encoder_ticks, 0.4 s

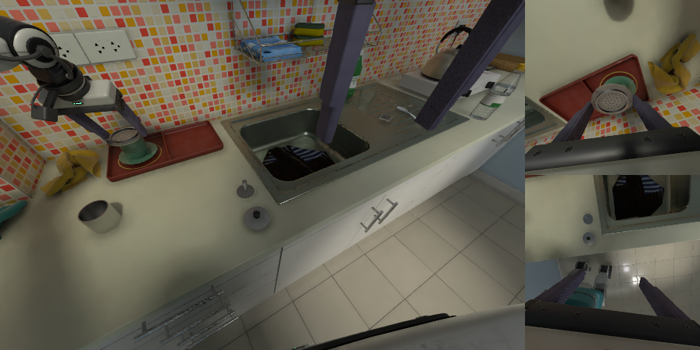R joints 154 43 -112 107 -40 102 -120, 318 -194 315, 0 0 -100, 0 -100 0, 128. L joints 112 35 -116 66 -79 64 -152, 683 280 128, 42 -1 -91, 2 100 -1, 91. Torso joints 362. Base. Head -12 46. Camera 149 -16 432, 68 -14 -72, -20 -98 0
3800,2539,778,3265,1589,3204,683,128,3323,2441,726,2802,1145,2771,324,91,362,0,0,2048,1916,2569

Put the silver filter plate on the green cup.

3800,2539,778,3264,1589,3204,683,128,3258,2359,746,2600,1167,2780,257,89,362,0,0,2048,1915,2568
